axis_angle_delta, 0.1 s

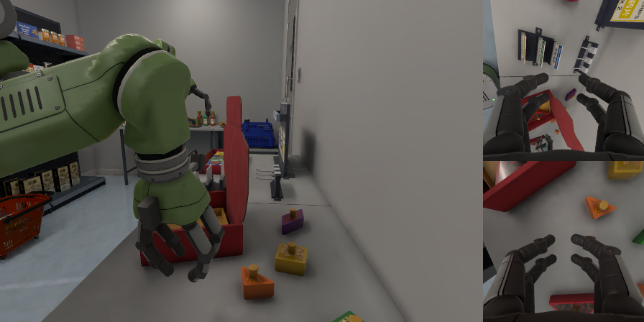R 494 -99 856, 11 22 -97, 89 -45 0, 24, tips 18 -20 147, 18 20 147, -18 20 146, -18 -20 147. L 525 505 1028, 50 -19 -85, 87 3 50, 46, tips 18 31 146, 18 -31 146, -18 -31 146, -18 31 146. Base. Camera 518 -447 1083, 16 96 -23, 99 -16 1

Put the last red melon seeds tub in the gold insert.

right position: -1.1 -5.2 -0.4; rotation: -0.84 0.53 -0.04 0.5; gripper: 2.4; thumb: 0.0 -0.1 0.0; index: 0.0 0.1 0.0; middle: 0.0 0.0 0.0; ring: 0.0 0.0 0.0
left position: 0.0 0.0 0.0; thumb: 0.0 0.0 0.0; index: 0.0 0.1 0.0; middle: 0.0 0.1 0.0; ring: 0.0 -0.1 0.0
base: 0.0 0.0 0.0
